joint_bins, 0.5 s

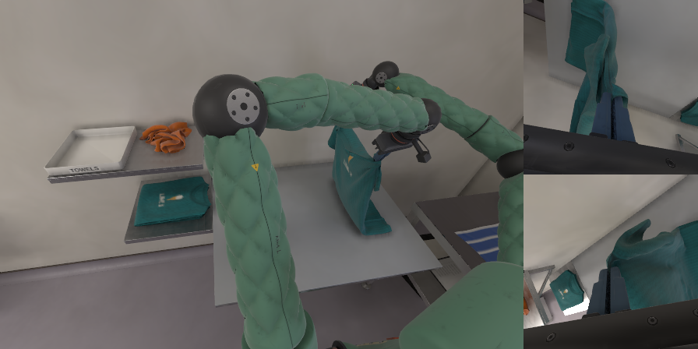R joints 112 36 -90 79 -76 73 62, 950 -136 480, 39 37 -84, -18 -87 -47, 2. L joints 147 14 -112 108 119 -70 93, 616 -132 481, 39 0 -92, -18 98 -8, 3. Torso joints 611. Base. Camera 33 324 966, 73 -9 -67, -10 -99 2

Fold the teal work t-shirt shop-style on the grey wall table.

118 114 123 133 122 118 142 0 121 149 115 154 118 139 128 5 128 128 128 128
